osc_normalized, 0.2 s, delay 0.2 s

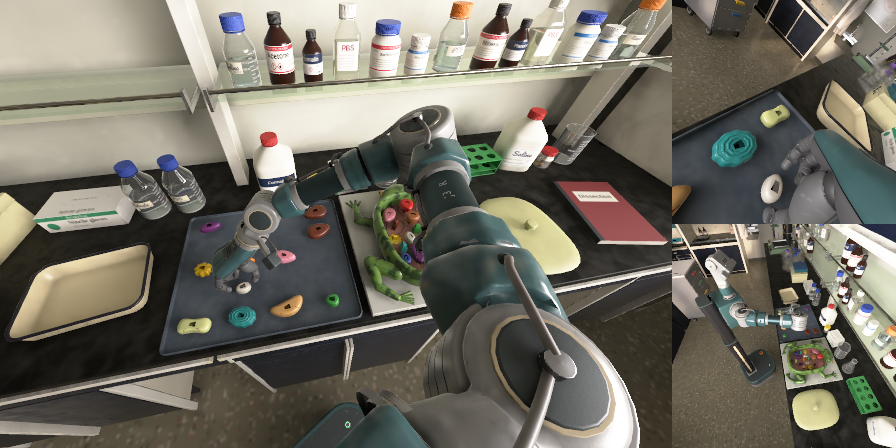R 489 -49 34, 1 0 -100, 22 98 0, 31, tips 15 15 125, 15 78 125, 6 44 74, -10 40 66, -21 39 60. Base. Head -38 49. Camera 115 -51 602, 51 -40 -76, -61 -79 0

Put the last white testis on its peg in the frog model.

[0.000, -0.001, -0.022, 0.000, 0.000, 0.000, 0.50, 0.001, -0.001, 0.000, 0.000, 0.000, 0.000, 0.000, -0.001, 0.011, -0.001, 0.000, 0.002, 0.002, 0.005, 0.003, 0.000, 0.000, 0.000, 0.000, 0.000]
